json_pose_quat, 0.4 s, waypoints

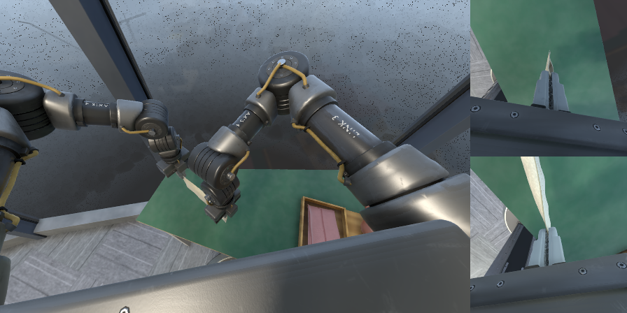R 305 -5 176, 0 -1 -100, 64 -76 0, 3. L 486 149 176, 0 0 -100, 65 -76 0, 3. Base. Camera 124 -11 732, 60 -10 -79, -16 -99 0
{"right": {"position": [0.305, -0.005, 0.176], "rotation": [0.002, 0.939, 0.343, -0.003], "gripper": 0.003}, "left": {"position": [0.486, 0.149, 0.176], "rotation": [0.001, 0.938, 0.345, -0.001], "gripper": 0.003}, "base": [0.000, 0.000, 0.000]}

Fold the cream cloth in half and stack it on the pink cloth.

{"right": {"position": [0.304, -0.007, 0.176], "gripper": 0.006}, "left": {"position": [0.486, 0.147, 0.177], "rotation": [0.001, 0.939, 0.345, -0.001], "gripper": 0.005}, "base": [0.000, 0.000, -0.114]}
